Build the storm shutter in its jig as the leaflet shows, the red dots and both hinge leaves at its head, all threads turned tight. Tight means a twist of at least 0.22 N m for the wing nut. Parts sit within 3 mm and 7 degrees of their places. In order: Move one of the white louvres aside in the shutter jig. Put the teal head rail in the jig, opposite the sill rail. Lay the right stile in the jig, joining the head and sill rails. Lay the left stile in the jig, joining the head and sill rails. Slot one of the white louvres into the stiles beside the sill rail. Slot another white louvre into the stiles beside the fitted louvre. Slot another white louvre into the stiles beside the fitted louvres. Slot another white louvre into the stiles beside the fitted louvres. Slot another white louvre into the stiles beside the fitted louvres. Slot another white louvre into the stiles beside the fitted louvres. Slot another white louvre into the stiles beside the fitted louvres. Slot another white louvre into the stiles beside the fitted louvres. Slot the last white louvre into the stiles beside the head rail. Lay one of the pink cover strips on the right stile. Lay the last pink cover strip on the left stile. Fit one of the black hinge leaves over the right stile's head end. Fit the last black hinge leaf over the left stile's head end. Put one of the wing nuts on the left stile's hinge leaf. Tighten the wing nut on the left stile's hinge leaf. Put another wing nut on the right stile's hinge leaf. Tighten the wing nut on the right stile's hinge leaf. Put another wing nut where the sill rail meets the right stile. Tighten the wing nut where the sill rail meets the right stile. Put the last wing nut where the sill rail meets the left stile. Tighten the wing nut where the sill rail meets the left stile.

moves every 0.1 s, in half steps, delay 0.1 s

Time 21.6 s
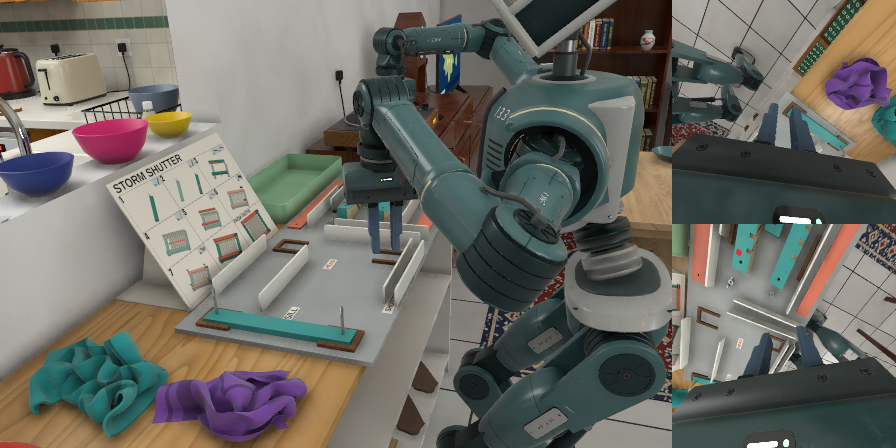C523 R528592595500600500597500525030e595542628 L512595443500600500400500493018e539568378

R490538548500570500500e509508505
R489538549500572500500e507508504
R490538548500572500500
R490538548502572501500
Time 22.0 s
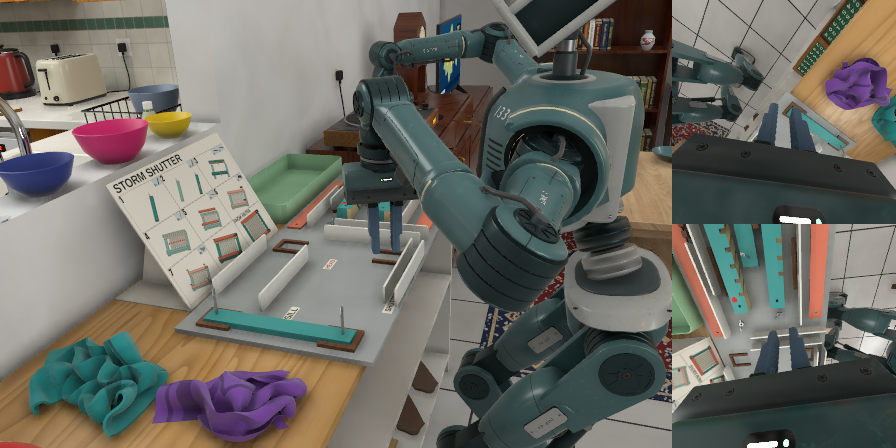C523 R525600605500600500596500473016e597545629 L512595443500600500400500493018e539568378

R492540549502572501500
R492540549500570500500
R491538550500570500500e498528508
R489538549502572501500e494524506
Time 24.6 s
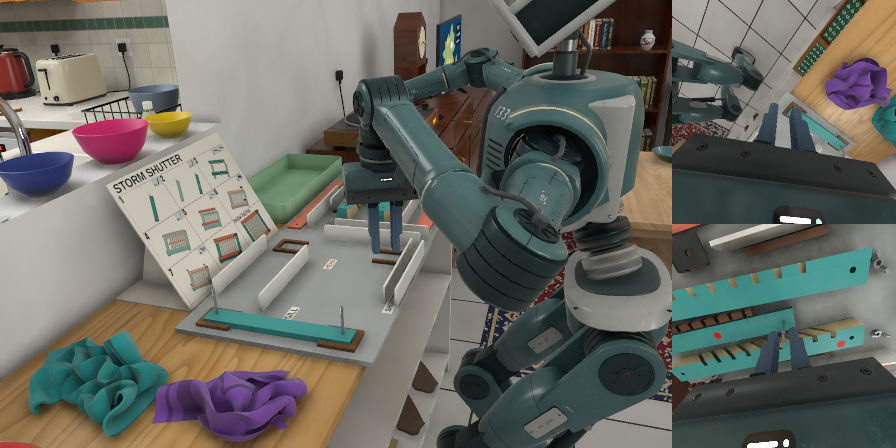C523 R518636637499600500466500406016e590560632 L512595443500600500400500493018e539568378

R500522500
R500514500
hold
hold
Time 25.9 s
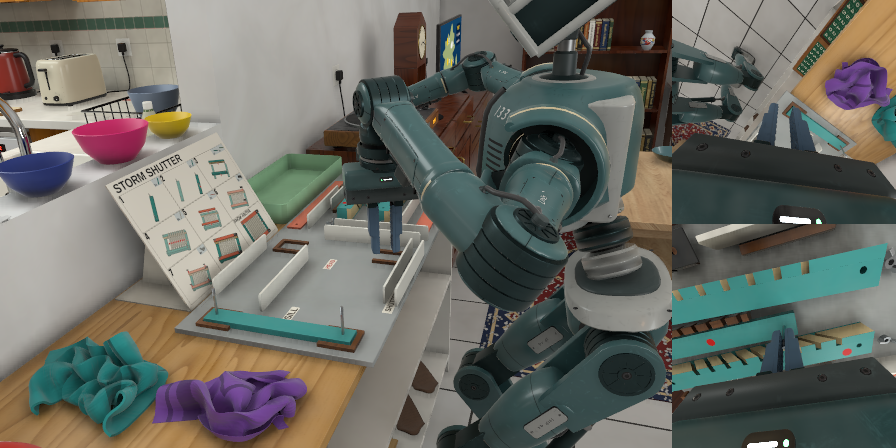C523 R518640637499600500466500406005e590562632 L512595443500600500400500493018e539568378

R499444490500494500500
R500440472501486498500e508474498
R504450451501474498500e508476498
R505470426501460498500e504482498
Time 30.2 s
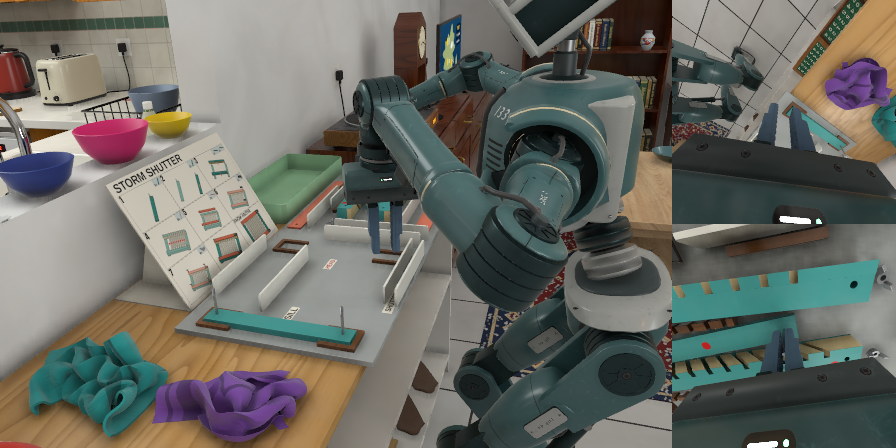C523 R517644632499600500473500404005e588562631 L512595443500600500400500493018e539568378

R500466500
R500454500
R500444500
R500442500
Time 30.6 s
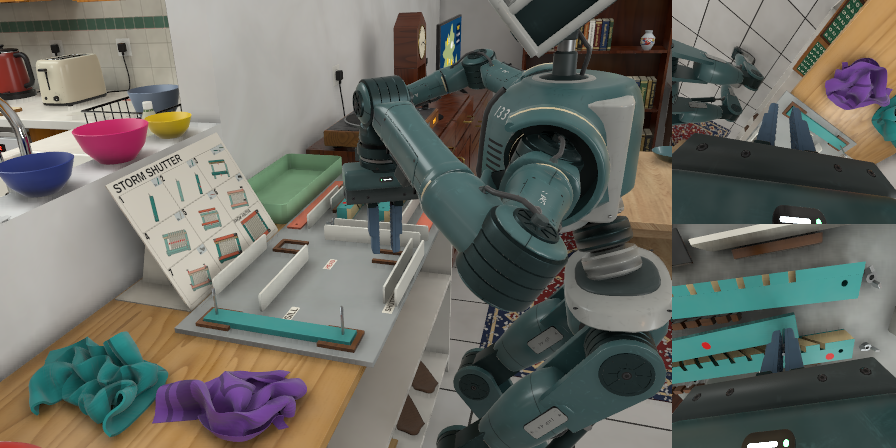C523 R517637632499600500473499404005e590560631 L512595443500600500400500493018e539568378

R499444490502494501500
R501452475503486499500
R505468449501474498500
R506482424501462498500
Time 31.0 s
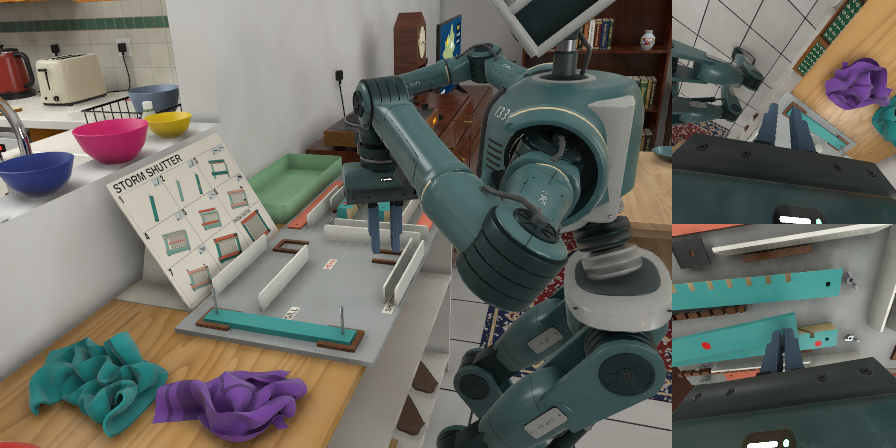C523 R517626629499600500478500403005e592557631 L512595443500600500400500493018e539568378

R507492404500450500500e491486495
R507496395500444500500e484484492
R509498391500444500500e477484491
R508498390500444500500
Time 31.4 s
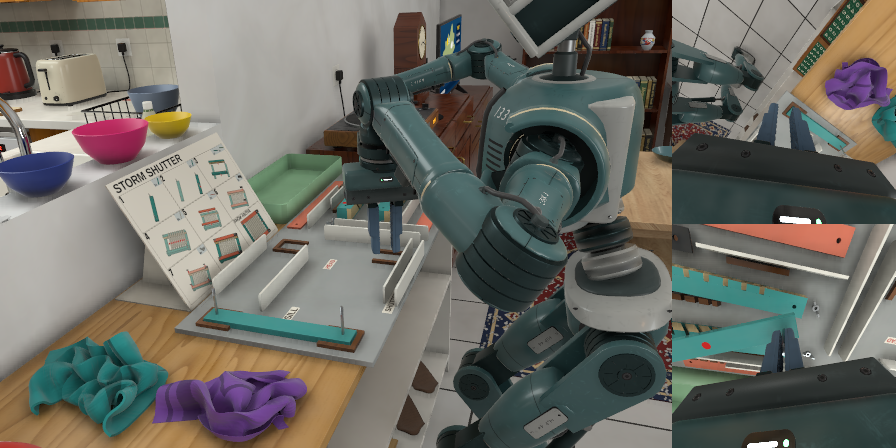C523 R519624611499600500512501401005e590554631 L512595443500600500400500493018e539568378

R508500390500442500500
R509502391500444500500
R508500390500444500500
R508500390498444499500
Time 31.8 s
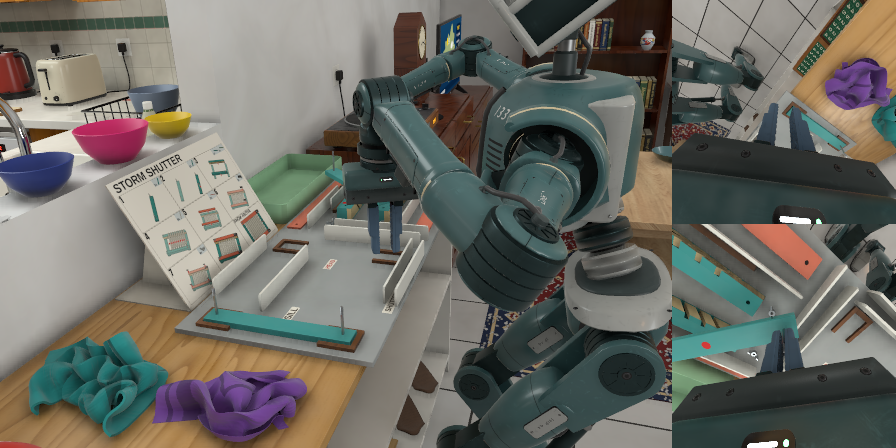C523 R521624588499600500551501414005e583552628 L512595443500600500400500493018e539568378

R508504393500444500500e436486464
R508512397500446500500e433488460
R506530408500452500500e435502461
R506548420500458500500e436516459
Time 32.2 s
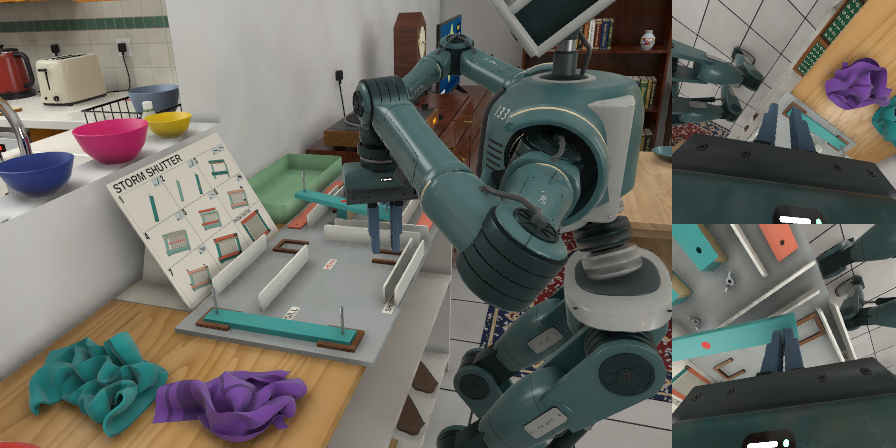C523 R523625565500600501581500442005e569550620 L512595443500600500400500493018e539568378

R505560438499468502500e446526465
R503560455499478502500e458526473
R503546476499488502500
R502526489
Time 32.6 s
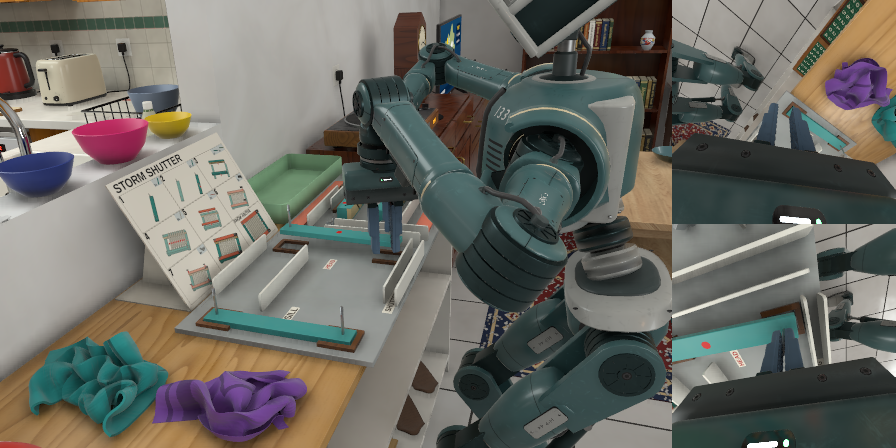C523 R524637551500600500593500464005e557554613 L512595443500600500400500493018e539568378

R499510497
hold
hold
hold
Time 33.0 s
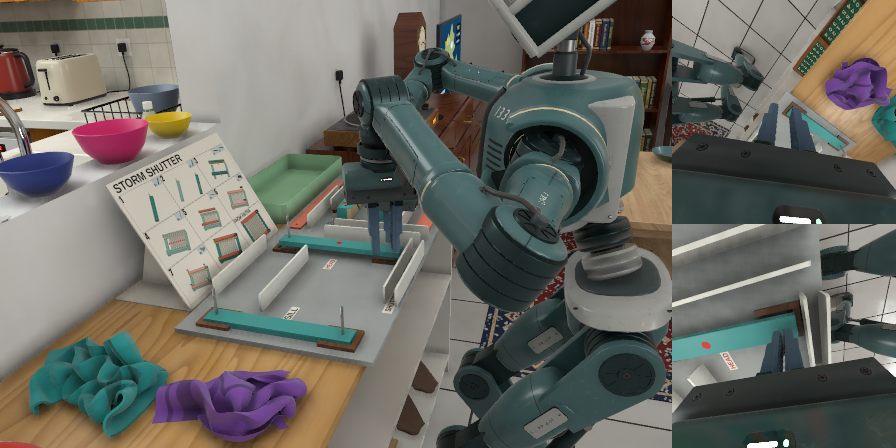C523 R524641550500600500594500466005e555556612 L512595443500600500400500493018e539568378

R499500502502498501500
R498500503
hold
R499498502501500503500
hold
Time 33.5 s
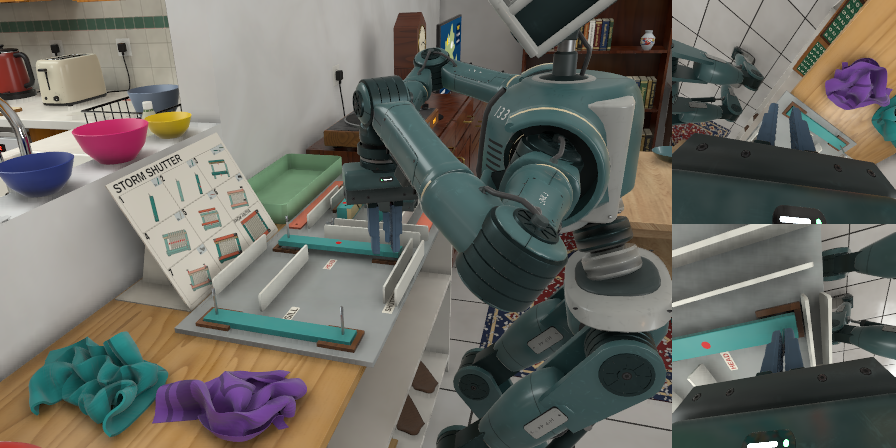C523 R524641550500600500594500467005e555556612 L512595443500600500400500493018e539568378

hold
R499500497
R499500495
R499500497
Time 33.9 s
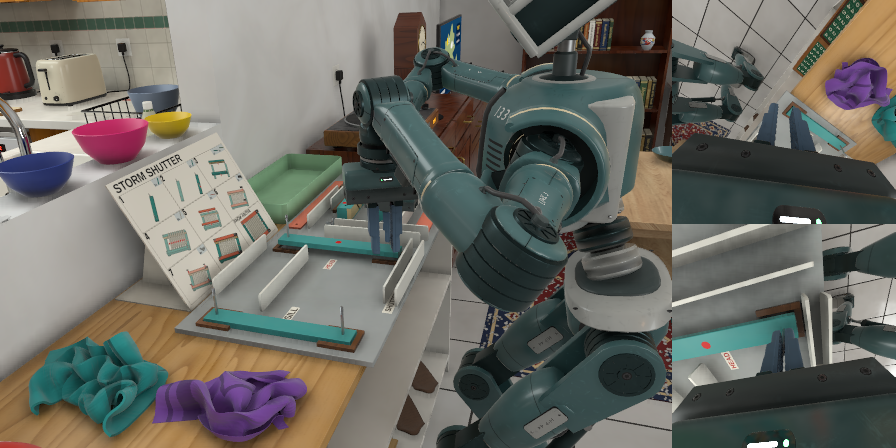C523 R524641550499600501594501467005e555556612 L512595443500600500400500493018e539568378

R501498503
hold
hold
hold
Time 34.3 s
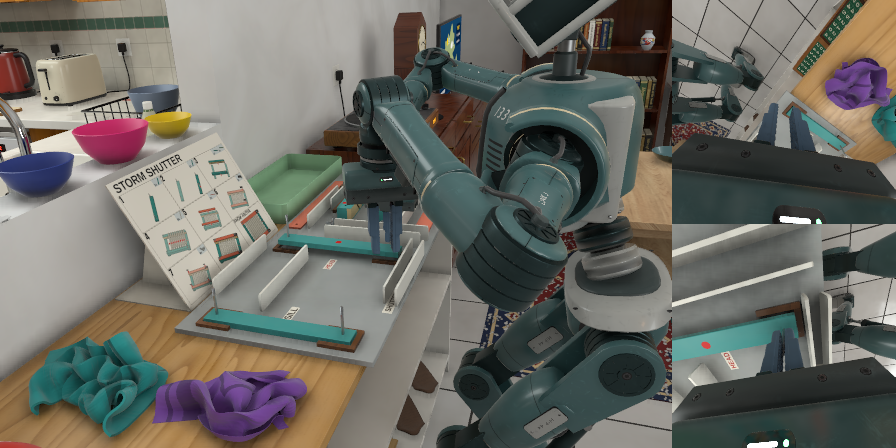C523 R524641550499600501594501467005e555556612 L512595443500600500400500493018e539568378

R500502500
R500506500
R500508500
R500510500
R500512500
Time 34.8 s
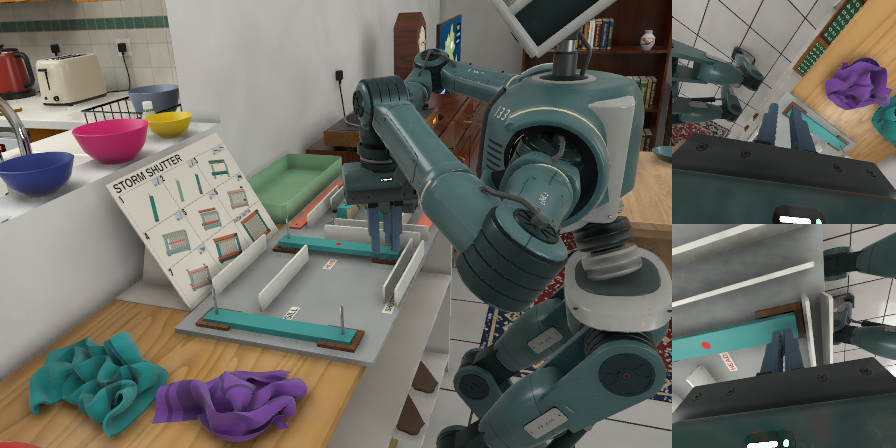C523 R524642550499600501594501467005e555557612 L512595443500600500400500493018e539568378

R498512499
R498508499
R500506500
hold
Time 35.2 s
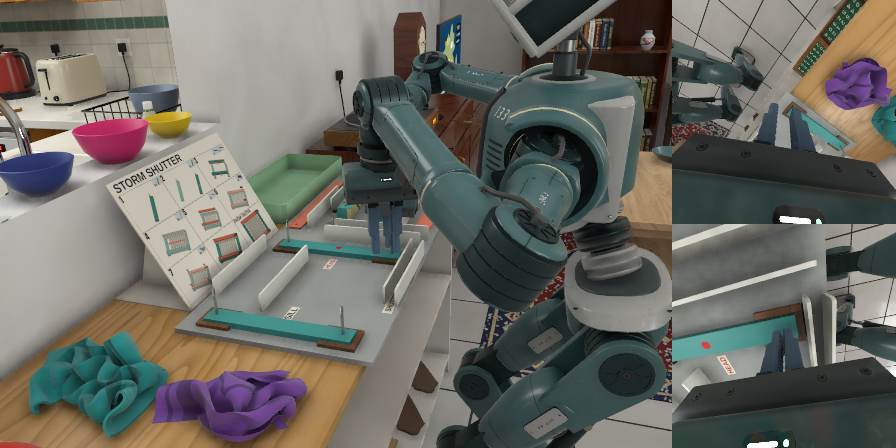C523 R524644550499600501594501467005e554558611 L512595443500600500400500493018e539568378

hold
R500504500500500500514
hold
hold
hold
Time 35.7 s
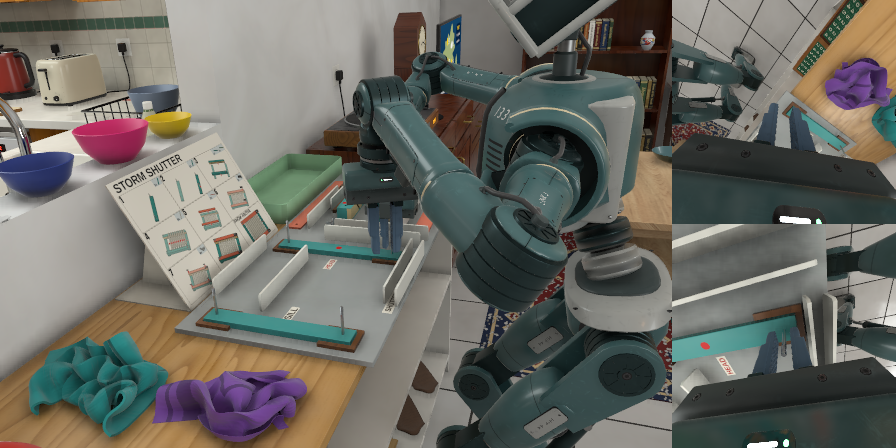C523 R524645550499600501594501467019e554559611 L512595443500600500400500493018e539568378

R499494502
R499486502
R500474500
R501460498
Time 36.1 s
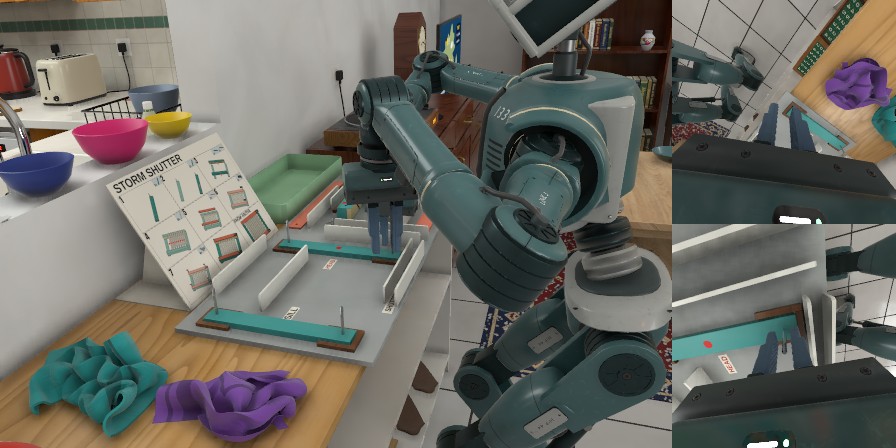C523 R524643550499600501594501467019e555558611 L512595443500600500400500493018e539568378

R502450501500502500500
R500444504500504500500
R497452517500514500500
R494466536500530500500
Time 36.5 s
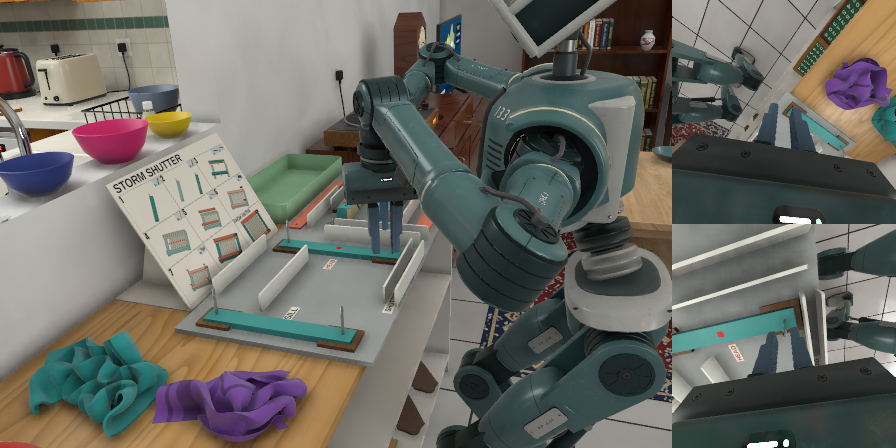C523 R524632551499600501593501464019e557553613 L512595443500600500400500493018e539568378

R493484559500548500531e539488528
R491498574500562500500e546494532
R490502583500570500500
R490506587501572498500
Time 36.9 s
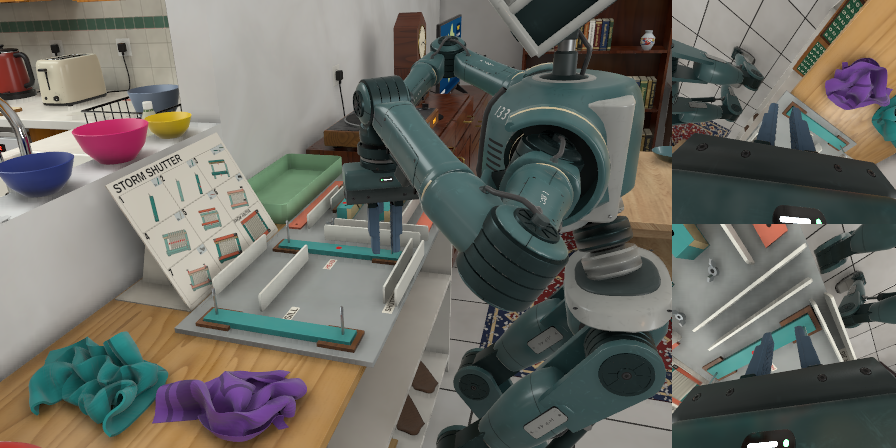C523 R522629564499600501574501432035e565550618 L512595443500600500400500493018e539568378

R490506587500572500500
R489506589500574500500
R490506587500574500500e540506522
R490506587501574498500e535502516
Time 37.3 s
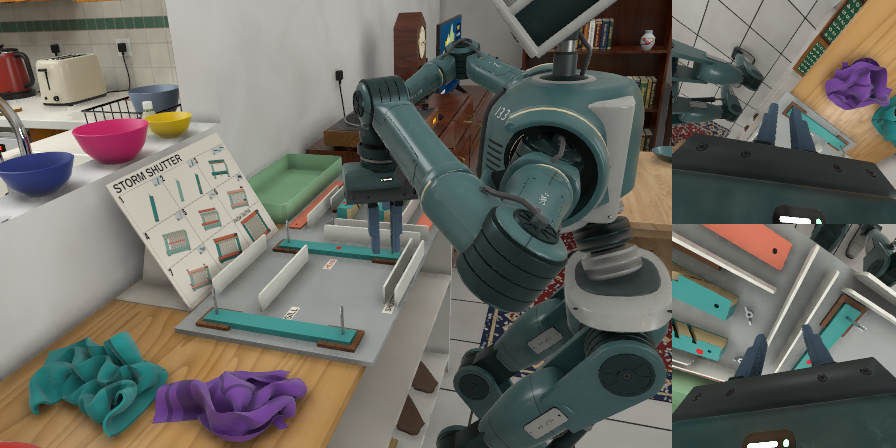C523 R519630582499600500528500404050e576553625 L512595443500600500400500493018e539568378

R490504587502572501500e529506513
R489506589502572501500e529508513
R489506589500572500500
R490506587500574500500
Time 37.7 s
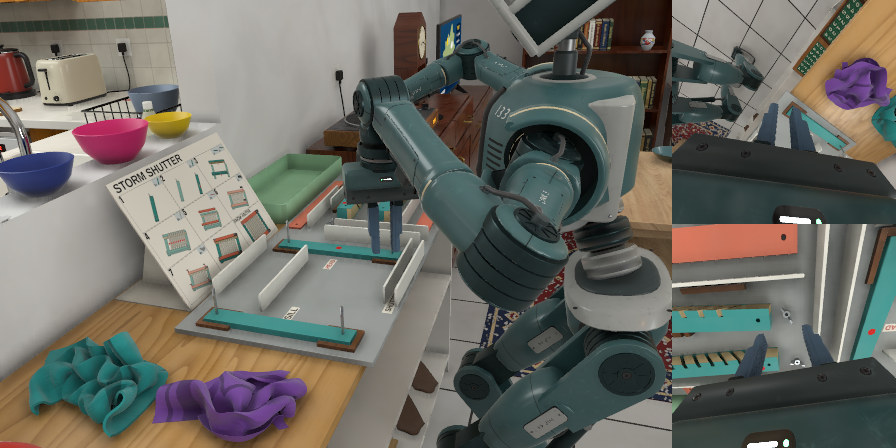C523 R517631601499600500475500403050e583554628 L512595443500600500400500493018e539568378

R490506587500574500500
R490506587502572501500
R489504589502572501500e509516505
R490506587500572500500e501516503
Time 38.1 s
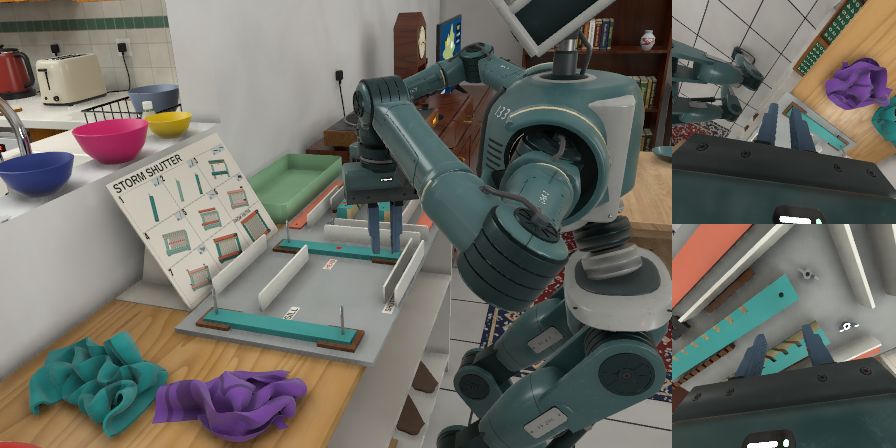C523 R515632619499600500428500430050e587557630 L512595443500600500400500493018e539568378

R490506587500572500500e493514500
R490506587501572498500
R490506587502574501500
R488506586502574501500
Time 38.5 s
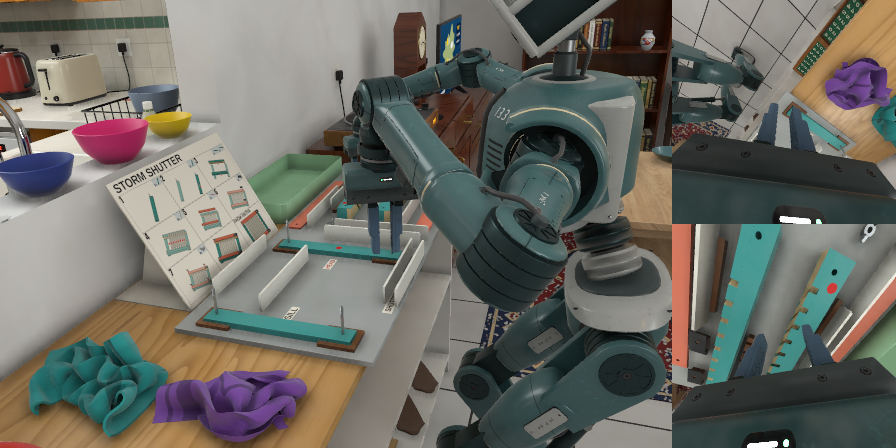C523 R512633638500600500403500477050e586560630 L512595443500600500400500493018e539568378

R488508582502568501500
R491512569500556500500
R494512548500540500500
R497512528502524501500
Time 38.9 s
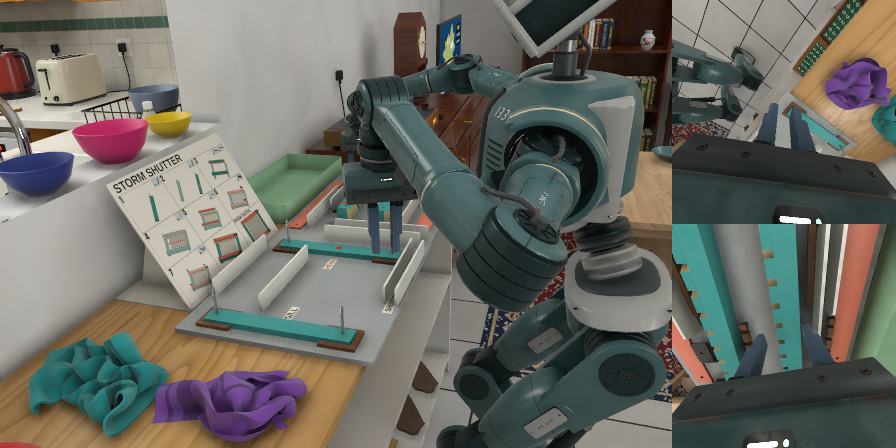C523 R510635654499600499403499523050e580563629 L512595443500600500400500493018e539568378

R499510513502510501500
hold
hold
hold
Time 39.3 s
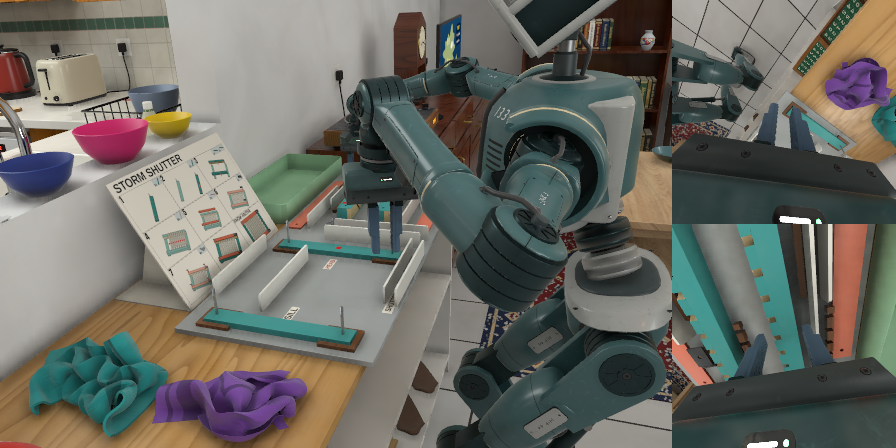C523 R510637656499600500405499530050e578565628 L512595443500600500400500493018e539568378

R500506500
R500514500
R498526499
R499534497
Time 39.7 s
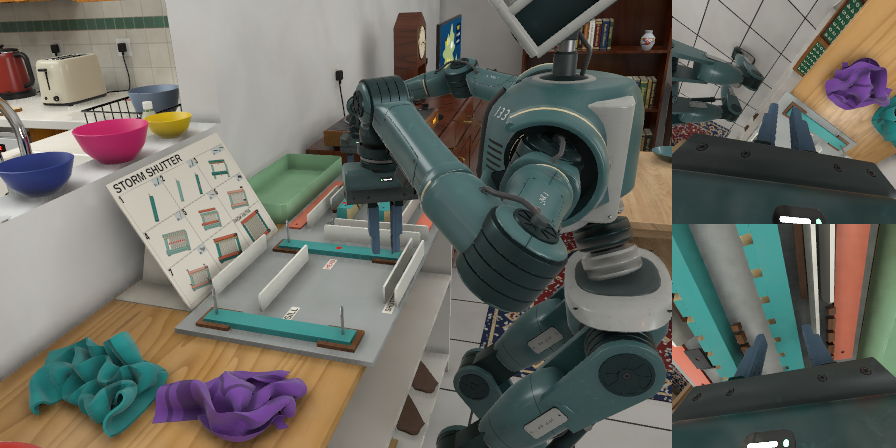C523 R510639656499600500405499530050e578565628 L512595443500600500400500493018e539568378

R501538498
R500536500
R500526500
R500516500
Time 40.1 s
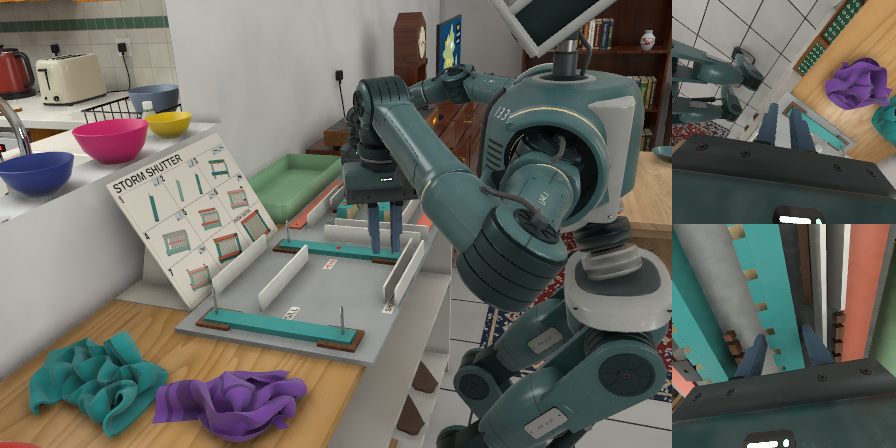C523 R510647656499600500405499530050e576569628 L512595443500600500400500493018e539568378

R500508500
hold
hold
R500500500500500500460
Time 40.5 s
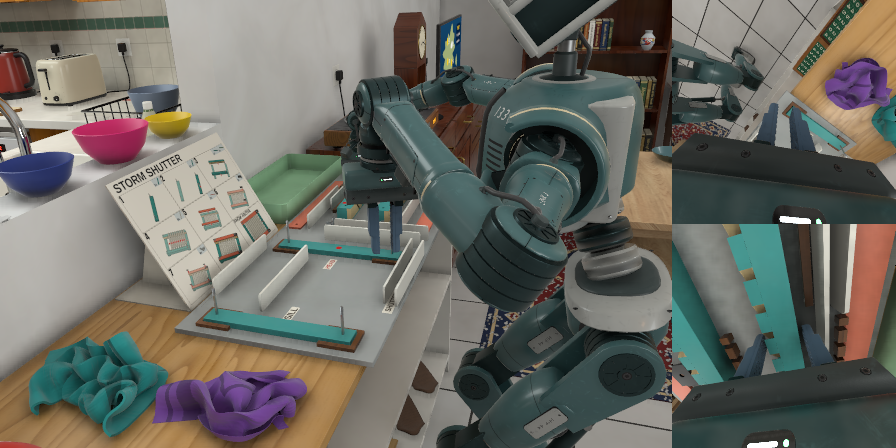C523 R510648656499600500405499530050e576570627 L512595443500600500400500493018e539568378

R500500500500500500460
R500500500500500500460
R500500500500500500460
hold
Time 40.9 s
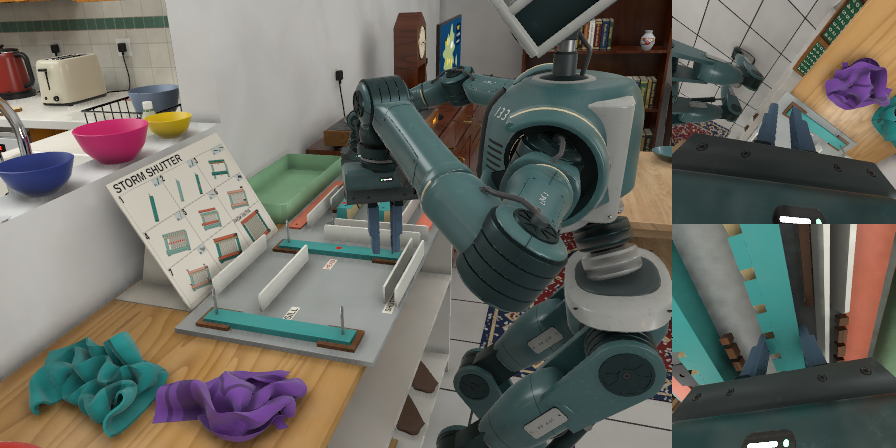C523 R510648656499600500405499530040e576570627 L512595443500600500400500493018e539568378

hold
R499492497
R500480493500496500500
R500458481500488500500
R500442465500478500500
R498426445500466500500
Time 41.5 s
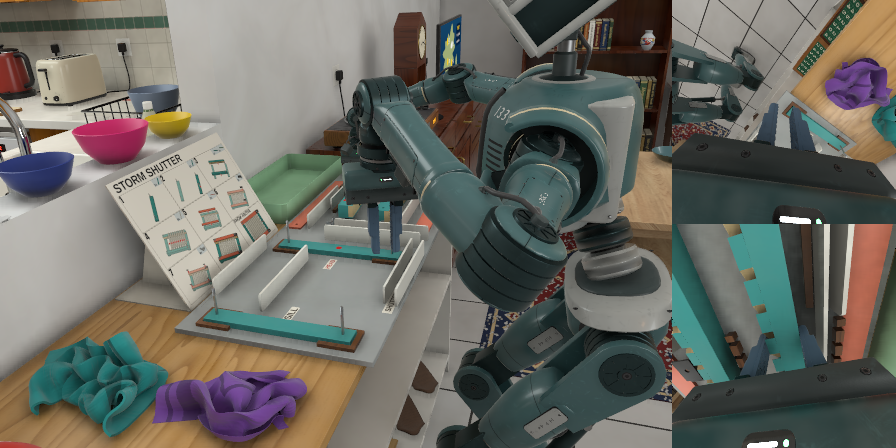C523 R510644654499600500403499526040e578568628 L512595443500600500400500493018e539568378

R500422430500458500500e526454507
R499432420500452500500e521460503
R500450411498448499500e516470500
R499470401498442499500e505480499
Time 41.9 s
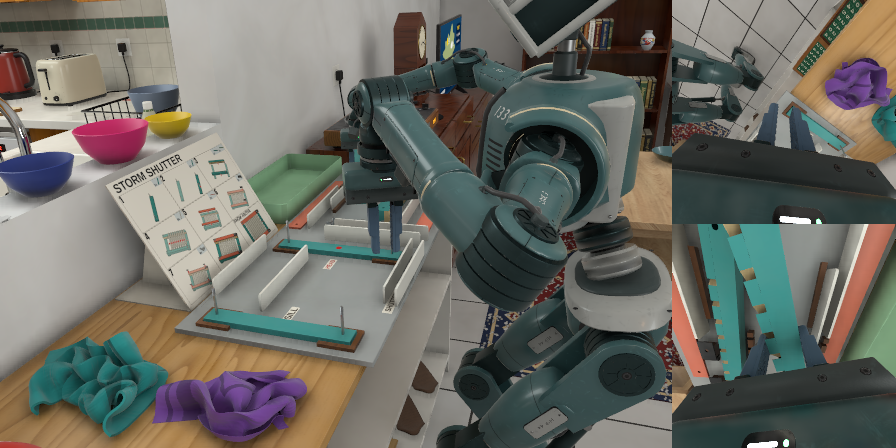C523 R510629641499600501400499497040e584559629 L512595443500600500400500493018e539568378

R498484394500436500500e499486497
R499494392500434500500e491488495
R500500391498434499500
R499500390498434499500
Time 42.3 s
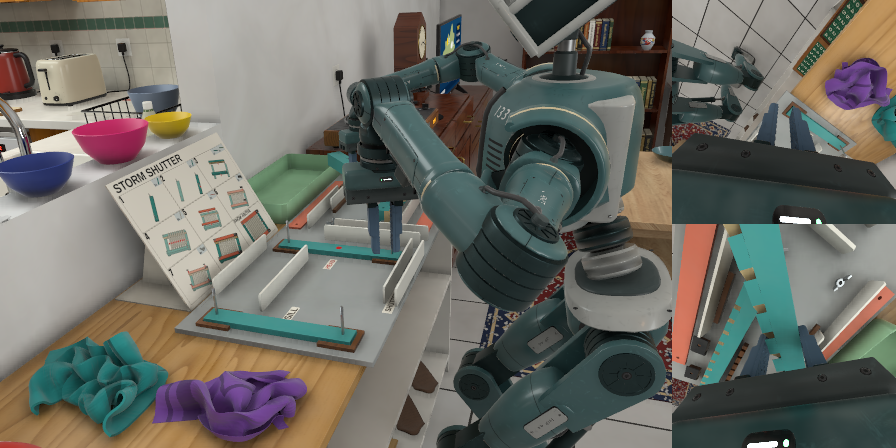C523 R510625619499600501412500453040e584555629 L512595443500600500400500493018e539568378

R499498390500434500500
R499498390500434500500
R498500387498432499500
R499500390498434499500e450486470
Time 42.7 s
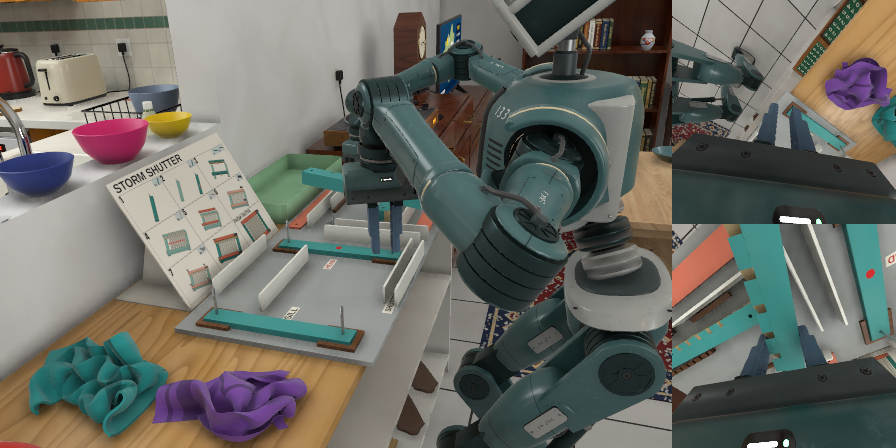C523 R510626595499600501445500417040e577554626 L512595443500600500400500493018e539568378

R499498390500434500500
R500498391500434500500
R500498388498432499500
R499498390498434499500
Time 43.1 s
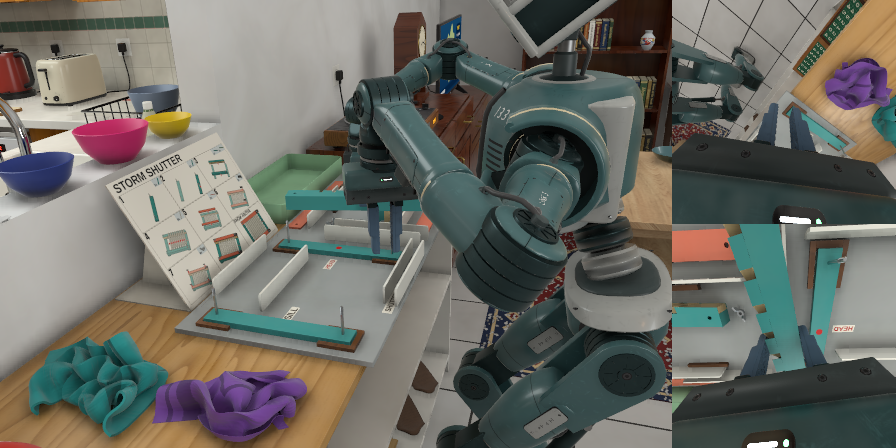C523 R510626572500600501491501400040e566552619 L512595443500600500400500493018e539568378

R500500388500434500500
R499500390499434502500
R498498391497434501500
R498498391498434499500e445500429
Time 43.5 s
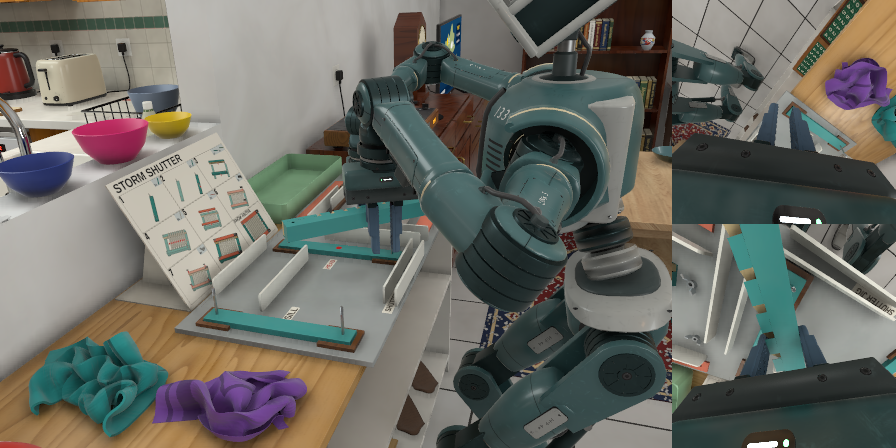C523 R510626549500600501540501408040e552552608 L512595443500600500400500493018e539568378

R500498391500436500500
R500500391499436502500
R500502395499436502500
R500506411500446500500
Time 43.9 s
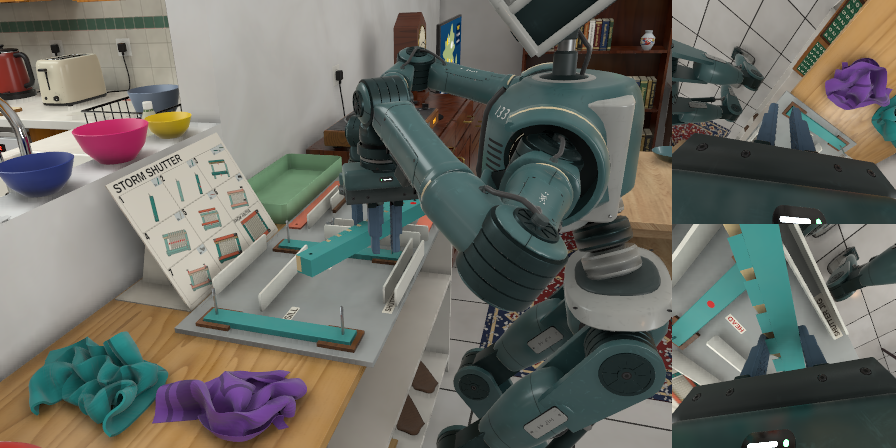C523 R510626526500600501578501438040e541553592 L512595443500600500400500493018e539568378

R499512432500460500500
R499514460497476501500
R499512483497490501500
R499506497500498500500
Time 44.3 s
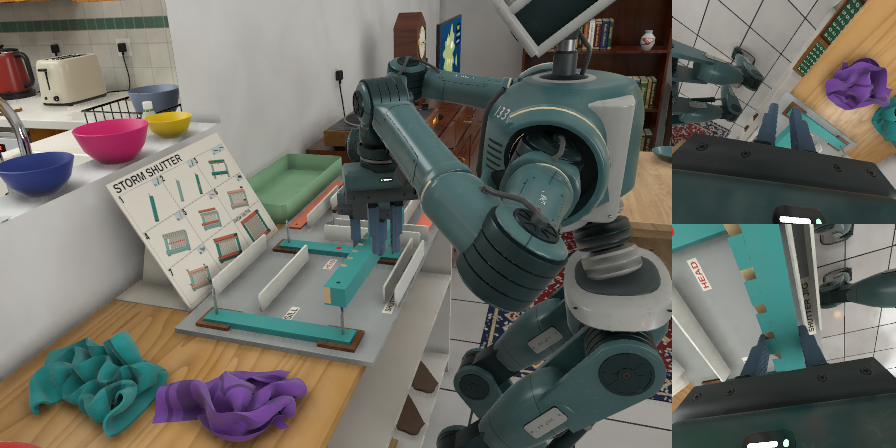C523 R510629511500600501594501465040e535556579 L512595443500600500400500493018e539568378

R500502500
hold
hold
R500500500
R500504500
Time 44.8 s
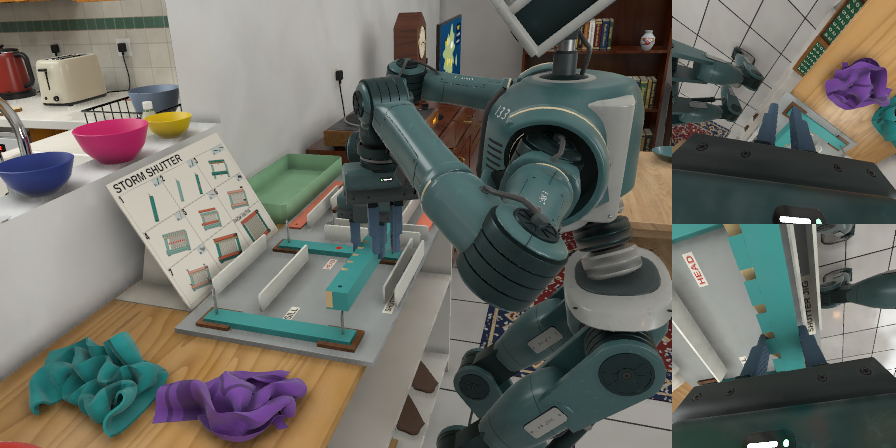C523 R509630510500600501594501466040e535557579 L512595443500600500400500493018e539568378

R500510500
R500516500
R500524500
R500534500
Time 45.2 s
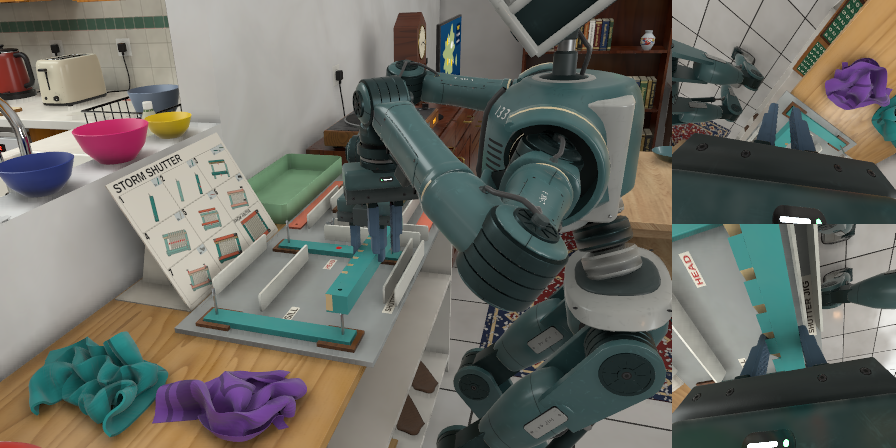C523 R509632510500600501594501466040e535558579 L512595443500600500400500493018e539568378

R500540500
R500542500
R500540500
R500534500
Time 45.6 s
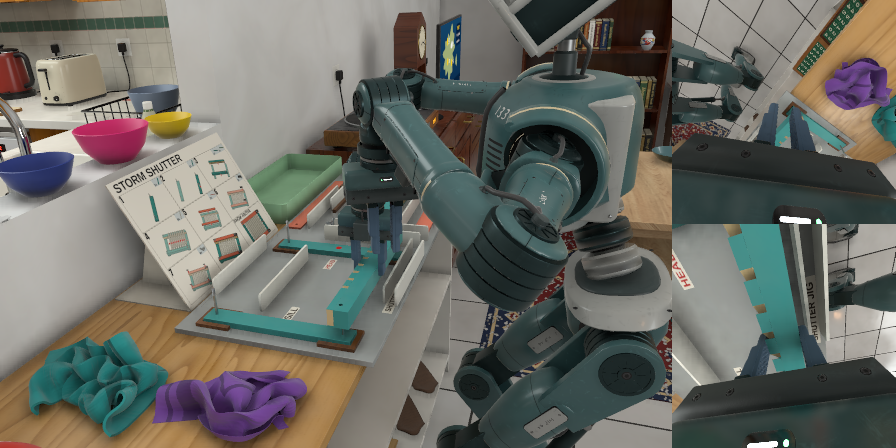C523 R509640510500600501594501466040e534563578 L512595443500600500400500493018e539568378

R500522500
R501510498
hold
hold
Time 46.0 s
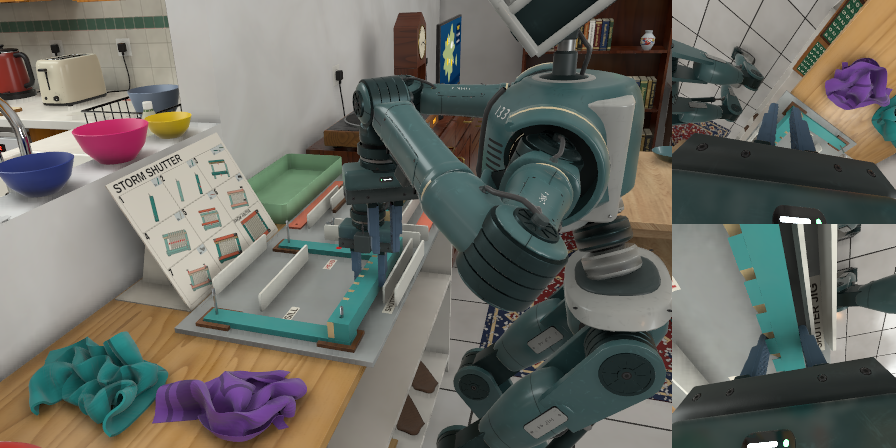C523 R509645510500600501594501466040e533566577 L512595443500600500400500493018e539568378

R500504500500500500510
R500504500500500500505
R500502500
hold
